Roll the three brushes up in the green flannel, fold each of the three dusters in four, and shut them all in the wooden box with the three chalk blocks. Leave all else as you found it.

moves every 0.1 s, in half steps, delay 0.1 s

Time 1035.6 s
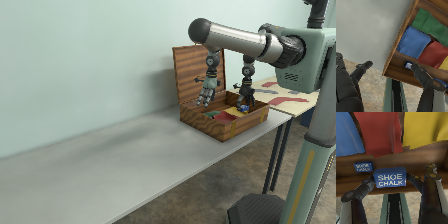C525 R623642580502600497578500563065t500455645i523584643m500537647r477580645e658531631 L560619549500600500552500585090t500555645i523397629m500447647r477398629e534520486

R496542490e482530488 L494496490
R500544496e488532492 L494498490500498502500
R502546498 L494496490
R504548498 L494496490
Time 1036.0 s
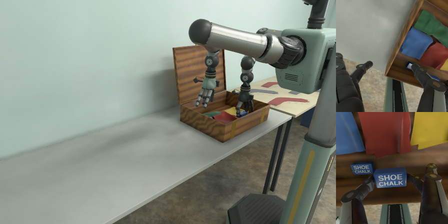C525 R621650578503600497577500564065t500455645i523584643m500537647r477580645e655536629 L558619547500600500552500586090t500555645i523397629m500447647r477398629e534520484

R502548498 L492496490
R502548498500500502500 L492498490500498500500
R502544498 L494498490
R502526498 L498498494
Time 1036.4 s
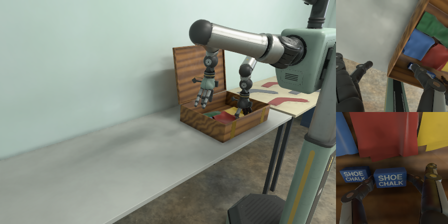C525 R622662578502600497577500564065t500455645i523584643m500537647r477580645e653546627 L556618544500600500550500586090t500555645i523397629m500447647r477398629e534521480

hold
hold
hold
hold
R504498500
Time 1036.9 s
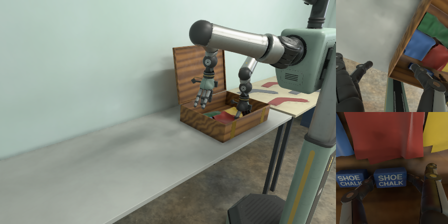C525 R621664577502600497577500564065t500455645i523584643m500537647r477580645e653547627 L555618544500600500550500586090t500555645i523397629m500447647r477398629e534521480

R504498502 L504498500
R504498502
L506496502
hold
hold
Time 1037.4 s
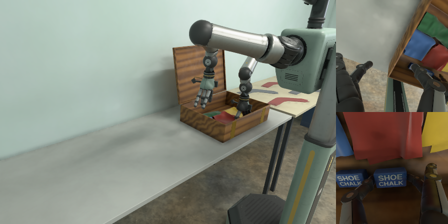C525 R622664578502600497577500564065t500455645i523584643m500537647r477580645e654546628 L556618544500600500550500586090t500555645i523397629m500447647r477398629e534521480

hold
R502502500
R502504500
R504506500
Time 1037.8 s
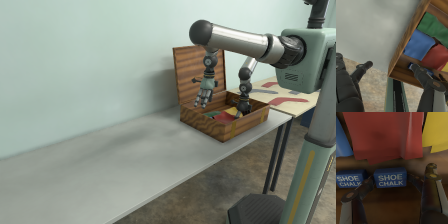C525 R622665578502600497577500564065t500455645i523584643m500537647r477580645e653547627 L556618544500600500550500586090t500555645i523397629m500447647r477398629e534521480

R504504500
R502504500
R502506500
R502506498
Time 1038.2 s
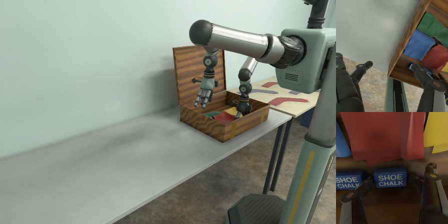C525 R622666578502600497577500564065t500455645i523584643m500537647r477580645e653548627 L556618544500600500550500586090t500555645i523397629m500447647r477398629e534521480

R502504500
R504498500
hold
hold
